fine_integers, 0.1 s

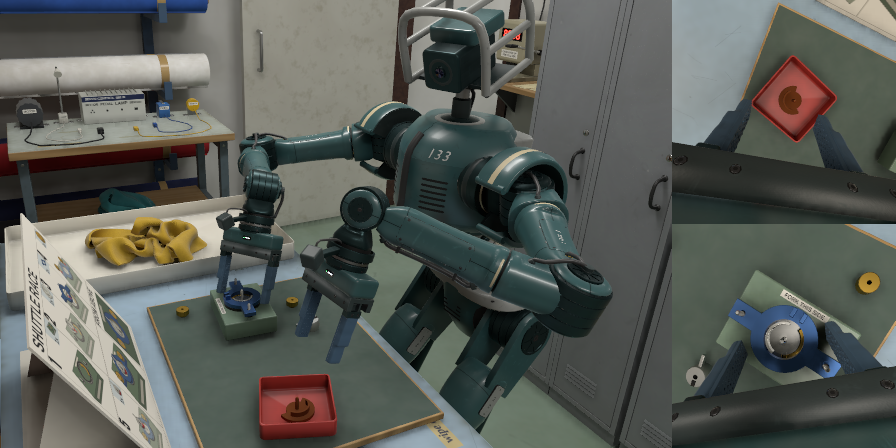R 494 -33 69, 31 26 -91, 61 -79 -1, 88. L 495 289 152, 36 5 -93, 14 -99 0, 70. Base. Camera 847 957 659, -45 -80 -39, -88 48 3
49392,-3324,6886,-27800,-9474,-5823,8786,49542,28907,15164,-30576,-2086,-5720,7024,0,0,0

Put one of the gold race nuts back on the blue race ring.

49399,-3320,6904,-27787,-9463,-5783,8790,49546,28906,15176,-30576,-2086,-5723,7024,0,0,0
